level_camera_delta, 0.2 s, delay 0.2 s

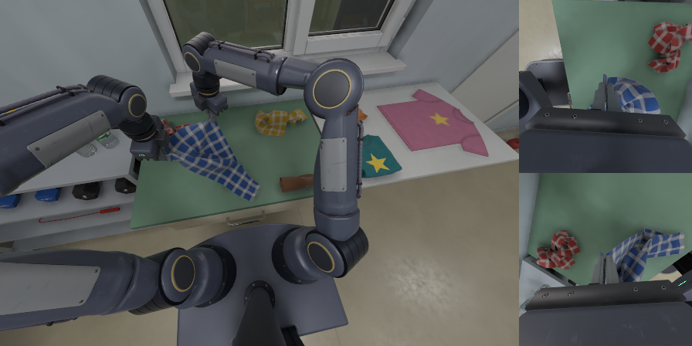R -166 436 472, -15 98 12, 76 19 -63, 2. L -298 435 309, -14 98 12, -6 -13 99, 2. Base. Head -10 60. Camera 1432, 0 87 50, 100 0 0

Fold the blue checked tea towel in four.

R524438515506516506499 L497439534505522508498 B500500500
